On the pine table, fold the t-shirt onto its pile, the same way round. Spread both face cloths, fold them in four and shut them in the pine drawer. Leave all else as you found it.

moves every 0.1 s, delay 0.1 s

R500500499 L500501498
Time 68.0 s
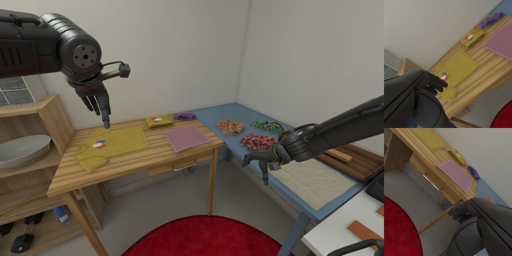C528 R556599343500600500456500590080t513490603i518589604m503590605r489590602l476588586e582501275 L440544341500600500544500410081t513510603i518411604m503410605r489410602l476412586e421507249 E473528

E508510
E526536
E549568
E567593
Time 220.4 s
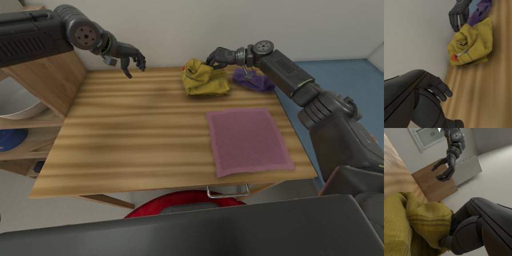C558 R516596386443575533419442493000t510530605i519541605m502543607r489539603l477540592e583574305 L449582363492599509435502424040t512487604i518435606m504434605r490434602l477432592e390530284 E494557

L529506518505515498500
L528506518506515498500
L528506517506515498500
L527507516506515498500
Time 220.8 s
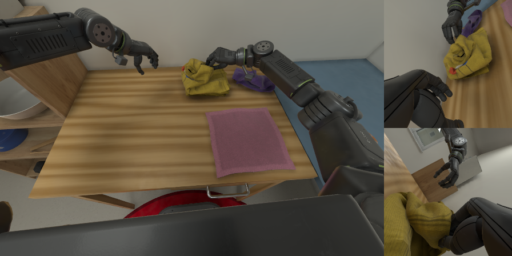C558 R516596386443575533419442493000t510530605i519541605m502543607r489539603l477540592e583574305 L459584369496599515423507437040t512487604i518435606m504434605r490434602l477432592e396533290 E494557

L525506514506514498500
L522506511506513498500
L517505508505510498500
L512504506503507499500
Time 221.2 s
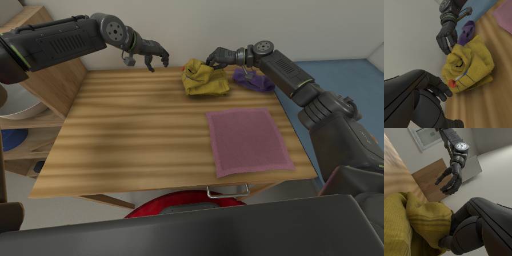C558 R516596386443575533419442493000t510530605i519541605m502543607r489539603l477540592e583574305 L468586375502597522413513452040t512487604i518435606m504434605r490434602l477432592e402539295 E494557

L507502503502504499500
hold
L501501499
hold
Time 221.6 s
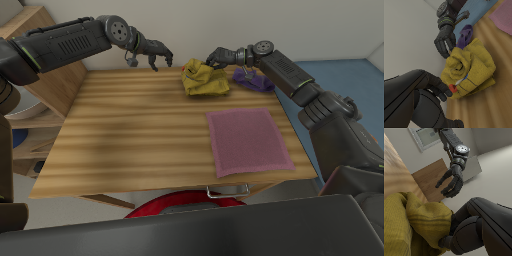C558 R516596386443575533419442493000t510530605i519541605m502543607r489538603l477540592e583574305 L471587376504597524411515457040t512487604i518435606m504434605r490434602l477432592e404542297 E494557

hold
hold
hold
L499500498
hold
hold
L499500499
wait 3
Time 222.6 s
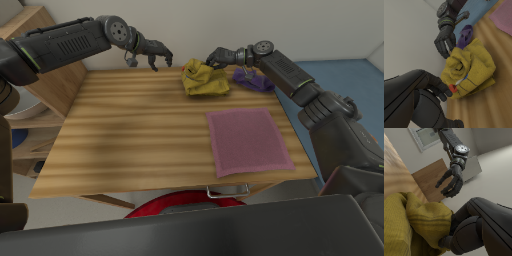C558 R516596386443575533419442493000t510530605i519541605m502543607r489538603l477540592e583574305 L470587376504597524411515457040t512487604i518435606m504434605r490434602l477432592e404542297 E494557

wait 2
R501501499
R502502499500500499500
R503503500
R505504500500500498500
R506506500500500498500
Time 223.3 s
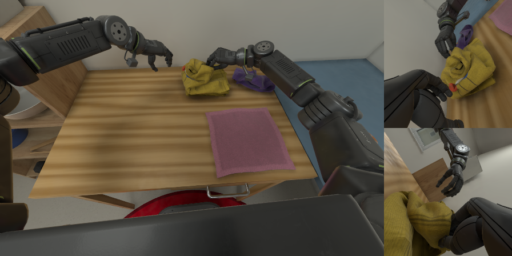C558 R517596386443576533419442493000t510530605i519541605m502543607r489538603l477540592e583574305 L470587376504597524411515457040t512487604i518435606m504434605r490434602l477432592e404542297 E494557

R508507499500500497500
R509507499500500497500
R509507500500500497500
R508507500500500497500
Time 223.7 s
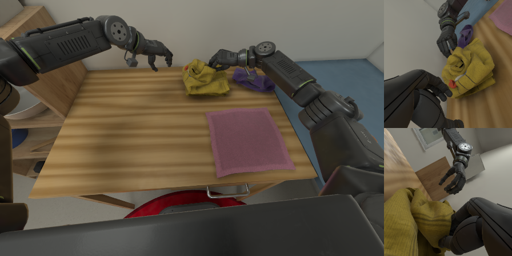C558 R520598386446577533417445493000t510530605i519541605m502543607r489538603l477540592e583574305 L470587376504597524411515457040t512487604i518435606m504434605r490434602l477432592e404542297 E494557

R506506500500500497500
R505505499
R504503499500500498500e500495502
R502502499e500494501
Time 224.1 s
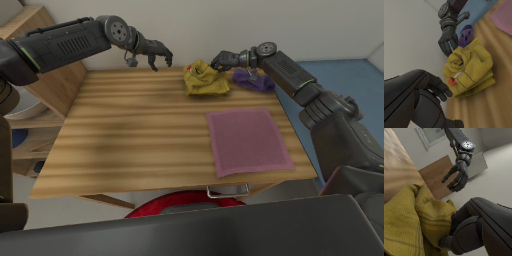C558 R522600387448579533415447493000t510530605i519541605m502543607r489538603l477540592e583573305 L470587376504597524411515457040t512487604i518435606m504434605r490434602l477432592e404542297 E494557

R501501499
hold
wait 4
R499500499
hold
